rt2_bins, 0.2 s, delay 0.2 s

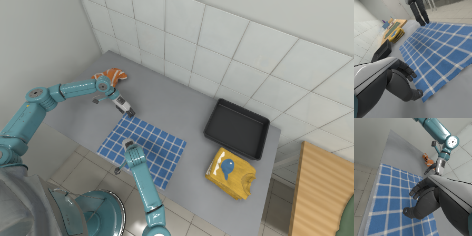R 506 59 878, 0 -3 -100, 18 98 -2, 36, tips 15 21 124, 21 72 126, 4 72 125. L 603 290 834, -1 2 -100, -41 91 2, 36, tips 15 -21 124, 21 -73 125, 4 -72 125. Base. Camera 489 -235 1692, 35 33 -88, 77 -63 7

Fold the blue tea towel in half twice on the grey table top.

0 109 149 126 128 128 151 158 128 128 128 128 128 128 128 128 128 128 128 128 128 128 128 157 128 128 128 128 128 128 128 128 128 128 128 128
